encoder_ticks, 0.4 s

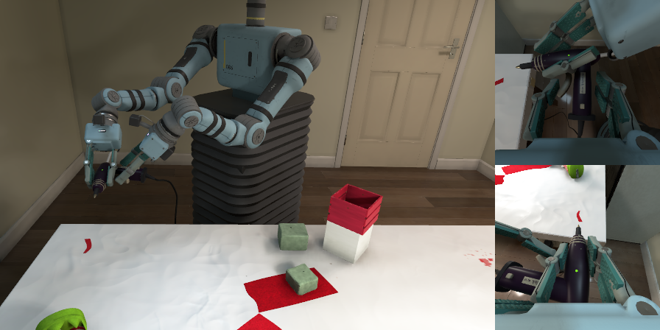R joints 56 -14 42 28 -60 130, 638 48 79, 49 61 -63, 80 -60 4, 34. L joints 40 -5 81 -153 89 -36, 571 55 80, 44 -54 -72, -73 -68 6, 63. Torso joints 235. Camera 987 814 485, -69 -59 -42, -66 75 5
2681,1886,2527,2362,1360,3522,34,2504,1989,2965,312,3057,1638,63,235

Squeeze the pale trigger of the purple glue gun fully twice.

2681,1886,2529,2362,1357,3525,18,2502,1987,2969,309,3059,1638,30,235
